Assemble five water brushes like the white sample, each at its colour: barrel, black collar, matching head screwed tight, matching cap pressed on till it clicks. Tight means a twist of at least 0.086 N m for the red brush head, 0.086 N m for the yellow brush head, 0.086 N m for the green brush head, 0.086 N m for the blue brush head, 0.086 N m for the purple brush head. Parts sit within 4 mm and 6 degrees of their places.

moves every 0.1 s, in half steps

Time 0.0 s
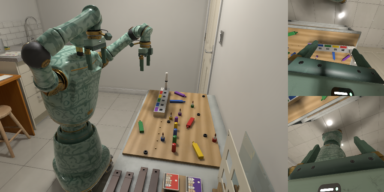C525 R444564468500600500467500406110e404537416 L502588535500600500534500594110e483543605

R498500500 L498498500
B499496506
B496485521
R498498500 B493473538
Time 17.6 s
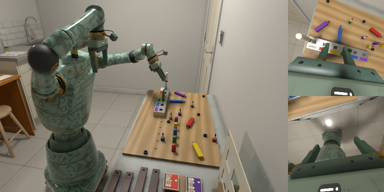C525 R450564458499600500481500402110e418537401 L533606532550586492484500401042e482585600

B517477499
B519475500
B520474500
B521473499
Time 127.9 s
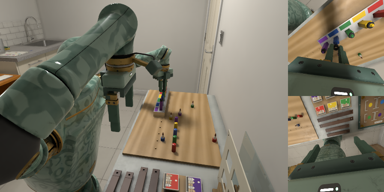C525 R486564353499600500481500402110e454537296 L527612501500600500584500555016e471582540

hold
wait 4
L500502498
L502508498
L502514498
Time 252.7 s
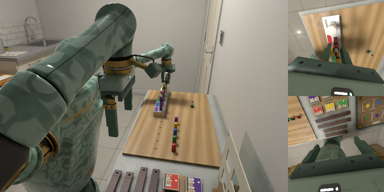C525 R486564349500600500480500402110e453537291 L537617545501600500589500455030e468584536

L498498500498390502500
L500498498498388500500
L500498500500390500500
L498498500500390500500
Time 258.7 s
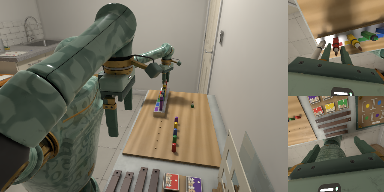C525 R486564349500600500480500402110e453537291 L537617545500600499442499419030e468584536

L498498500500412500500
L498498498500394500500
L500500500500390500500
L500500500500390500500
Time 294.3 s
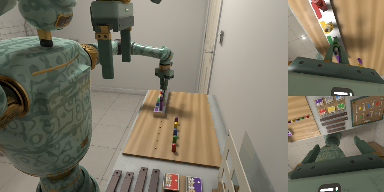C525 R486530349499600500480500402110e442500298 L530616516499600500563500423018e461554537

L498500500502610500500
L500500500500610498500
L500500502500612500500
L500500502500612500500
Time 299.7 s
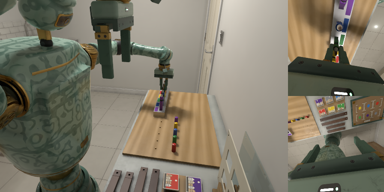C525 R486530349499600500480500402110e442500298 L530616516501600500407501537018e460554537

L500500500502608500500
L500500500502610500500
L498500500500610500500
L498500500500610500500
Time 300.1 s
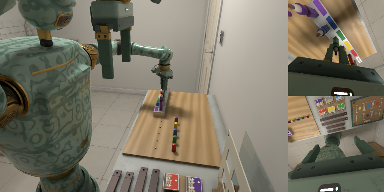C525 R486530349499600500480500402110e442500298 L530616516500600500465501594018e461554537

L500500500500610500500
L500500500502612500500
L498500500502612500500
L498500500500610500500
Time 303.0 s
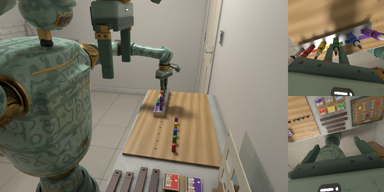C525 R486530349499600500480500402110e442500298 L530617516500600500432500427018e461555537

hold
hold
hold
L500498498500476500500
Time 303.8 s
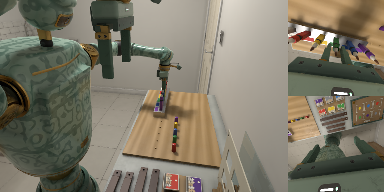C525 R486530349499600500480500402110e442500298 L530617516500600500480500402030e461555537

L500498500500390500500
L500498500500390500500
L500498500500388500500
L498500500498388500500e500492502
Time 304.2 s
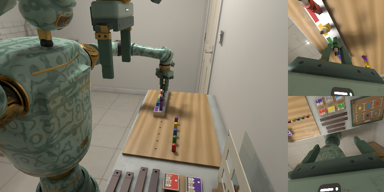C525 R486530349499600500480500402110e442500298 L530617516500600500567501426030e461555537

L498500500498390500500
L500498500500390500500
L500500500500390500500
L500500500500388500500
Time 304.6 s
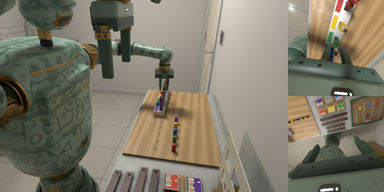C525 R486530349499600500480500402110e442500298 L530617516500600500600500499030e461554537

L498498500498388500500
L498498498498390500500
L498498500500390502500
L500500500500390502500
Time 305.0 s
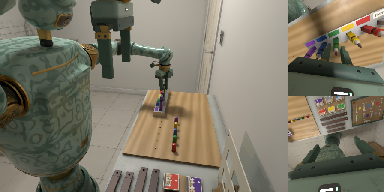C525 R486530349499600500480500402110e442500298 L530617516500600500567500574030e461554537

L500500500500390500500
L500498500500390500500
L500498500498390500500
L500500500498390500500
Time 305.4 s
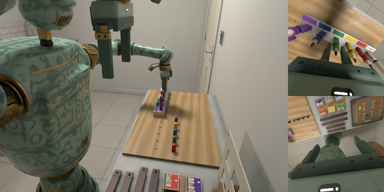C525 R486530349499600500480500402110e442500298 L530617516500600500491500600030e461554537

L498500500500388500500
L498498500500388500500
L500498500500390500500
L500498500500390500500
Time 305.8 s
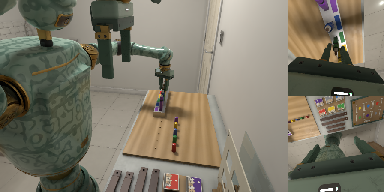C525 R486530349499600500480500402110e442500298 L530617516500600500420500559030e461554537

L500500500500392500500
L498500500500416500500
L498498498500458500500
hold
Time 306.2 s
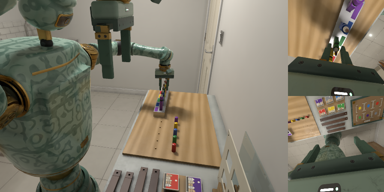C525 R486530349499600500480500402110e442500298 L530617516500600501400500504030e461554537

hold
L500500500500500498481
hold
hold
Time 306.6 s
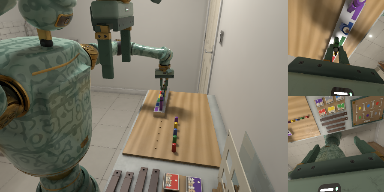C525 R486530349499600500480500402110e442500298 L530617515501600500400501504018e461554537

hold
L500500500500508500500
L500500500500546500500
L498500500500586500500
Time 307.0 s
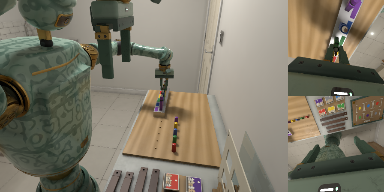C525 R486530349499600500480500402110e442500298 L530617515501600500402501519018e461554537

L498500500500604500500
L500500500500608500500e502494502
L500500500502608500500
L500500500502606500500
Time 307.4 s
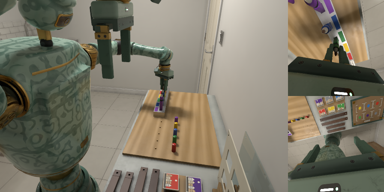C525 R486530349499600500480500402110e442500298 L530617515500600500444501583018e461554537

L500500500502608500500
L500500500500608500500
L500500500500608500500
L500500500502608498500
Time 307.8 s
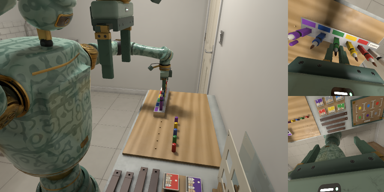C525 R486530349499600500480500402110e442500298 L530617515500600499522501598018e461554537

L500500500502606498500
L500500502500606500500
L500500502500608500500
L500500500502608498500
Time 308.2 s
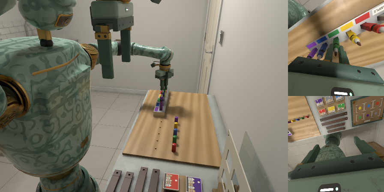C525 R486530349499600500480500402110e442500298 L530617516499600499586501552018e461555537

L500500500502608498500
L500500500502608498500
L500500500500608498500
L500500500500608498500
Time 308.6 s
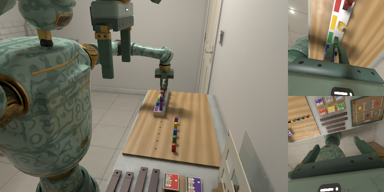C525 R486530349499600500480500402110e442500298 L530617516499600500596501473018e461555537

L500500500500606498500
L500500500502606500500
L500500500502608500500
L500500500500608498500
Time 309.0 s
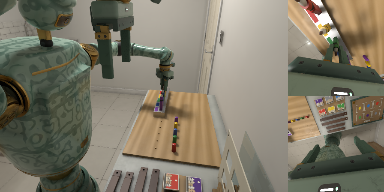C525 R486530349499600500480500402110e442500298 L530617516499600501556501417018e461555537

L498500500500608498500
L498500500500610500500e500492502
L500500500500608500500
L500500500500600500500
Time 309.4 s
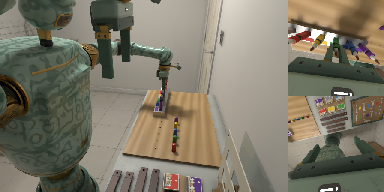C525 R486530349499600500480500402110e442500298 L530617516500600500470500405019e461554537

L498500500500564500500
L498500500500524500500
L500500500
hold
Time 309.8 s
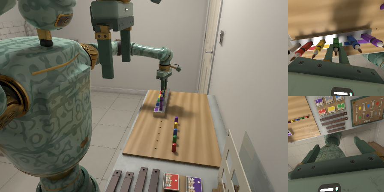C525 R486530349499600500480500402110e442500298 L530617516500600500444500417018e461555537

L500500500500500500520
hold
hold
hold
L498492500
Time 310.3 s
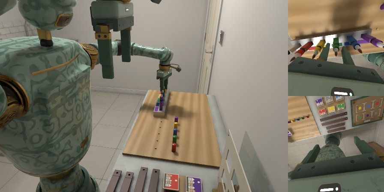C525 R486530349499600500480500402110e442500298 L530617516500600500444500417038e461555537

L498466500
L500436498
L503416486500502500500
L506414468
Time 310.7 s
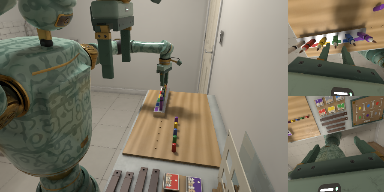C525 R486530349499600500480500402110e442500298 L530605514500600500444500417038e461553537

L514452437502504500500
L521498413502508500500
L524530402500508502500
L524544404500506502500
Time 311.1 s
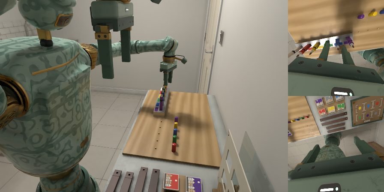C525 R486530349499600500480500402110e442500298 L535602498500600501440501420038e471556532

L523552409500506500500
L521558411498506498500e548526463
L519564415498506498500
L521564419500506500500
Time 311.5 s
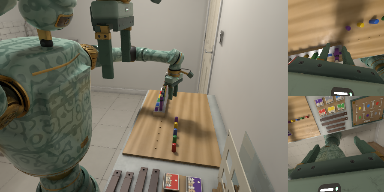C525 R486530349499600500480500402110e442500298 L539615478500600500437500423038e483562523

L518564427500506500500
L514562437
L510550459500502498500
L505538478500502498500
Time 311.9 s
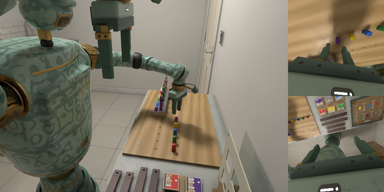C525 R486530349499600500480500402110e442500298 L542628465500600501434500425038e490570514

L501520490
hold
L500498500
hold
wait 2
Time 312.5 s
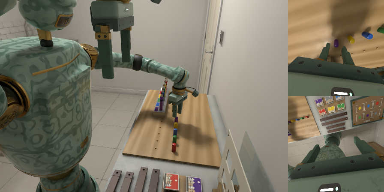C525 R486530349499600500480500402110e442500298 L543630463500600501434501425038e490571513

L498510500
L498520498498500500500
L498522498
L498520500
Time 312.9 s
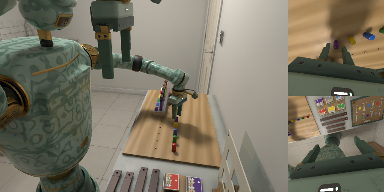C525 R486530349499600500480500402110e442500298 L542634463500600500434500425038e490573513

L500522500
L500524500
L500520500
L500514502
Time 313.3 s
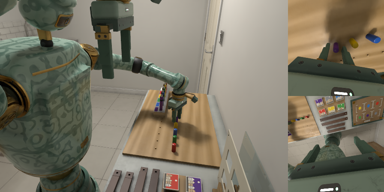C525 R486530349499600500480500402110e442500298 L543639463500600500434500425038e490575512

L498508500
hold
hold
L500498500500500500471
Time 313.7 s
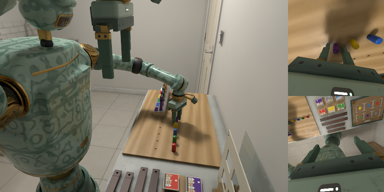C525 R486530349499600500480500402110e442500298 L543640463500600500434500425038e489575512

hold
hold
hold
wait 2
L498466500
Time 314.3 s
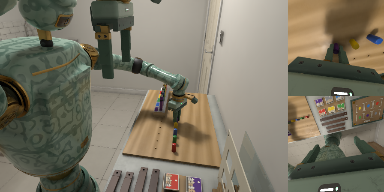C525 R486530349499600500480500402110e442500298 L543640463500600500434500425017e489575512

L496432502
L492410508
L485402517
L474400530
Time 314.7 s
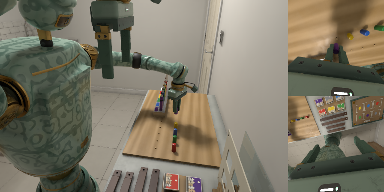C525 R486530349499600500480500402110e442500298 L541622465501600500434500425017e489567516

L464406542
L455416553
L449426559
L447442561
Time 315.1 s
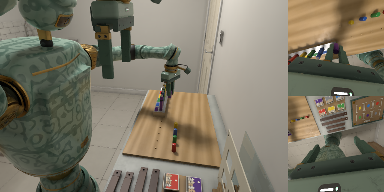C525 R486530349499600500480500402110e442500298 L534605474501600500434500425017e480558526

L449458559
L461482546
L476504529
L489508515
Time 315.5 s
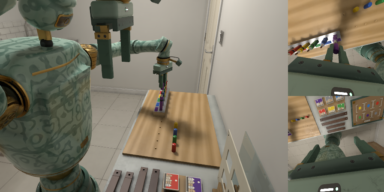C525 R486530349499600500480500402110e442500298 L524599485500600500434500425017e470554533

hold
L498500500
hold
hold
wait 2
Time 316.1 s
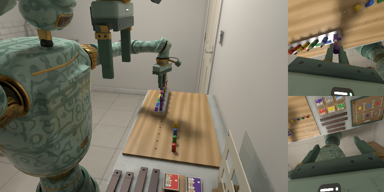C525 R486530349499600500480500402110e442500298 L524600486500600500434500425017e469554533

L500502500
L502508500
L502516500
L500522500
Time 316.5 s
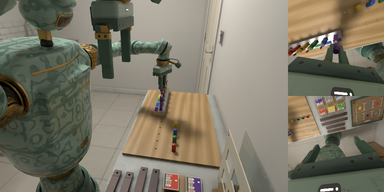C525 R486530349499600500480500402110e442500298 L524602486500600500434500425017e469555533

L498528502
L498530500
L500526500
L500520500
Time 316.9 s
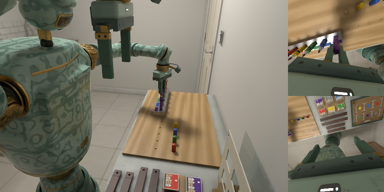C525 R486530349499600500480500402110e442500298 L524608486500600500434500425017e469556533

L500516500
L498514500
L498512500
L498516500502502500500
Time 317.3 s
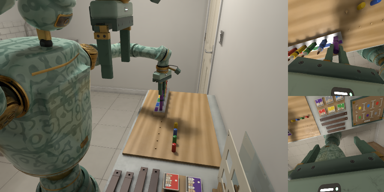C525 R486530348499600500480500402110e442500298 L524610486500600500434500425017e469557533

L500520500
L500522502
L500522502
hold
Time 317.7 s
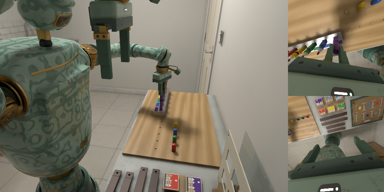C525 R485530348499600500480500402110e442500298 L524610486501600500433501425017e469557533

L498522502
hold
hold
hold
L500510502
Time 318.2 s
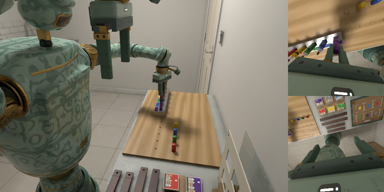C525 R485530348499600500480500402110e442500298 L524611486501600500433501425017e469557533

L500500502
L500494502
L498488500
L498488500
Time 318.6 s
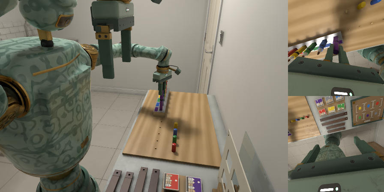C525 R486530349499600500480500402110e442500298 L524610486500600500433500425017e469557533

hold
hold
hold
hold
L498506500
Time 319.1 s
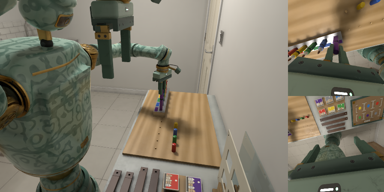C525 R486530349499600500480500402110e442500298 L524609486500600500433500425017e469557533

L498510500
L500508500
L500502502500500500521
hold
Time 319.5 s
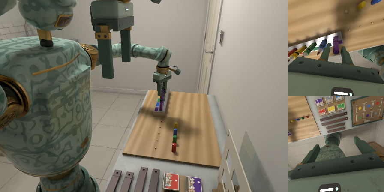C525 R486530349499600500480500402110e442500298 L524611486500600500433500425038e469557533

hold
hold
L498494498
L498464498
L500434494
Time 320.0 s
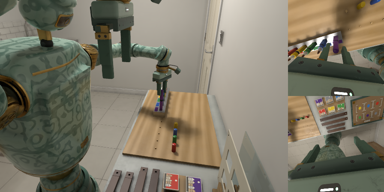C525 R486530349499600500480500402110e442500298 L524608486500600500433500425038e469556533

L506432470
L515452441e552490469
L521490423e560498460
L523522415
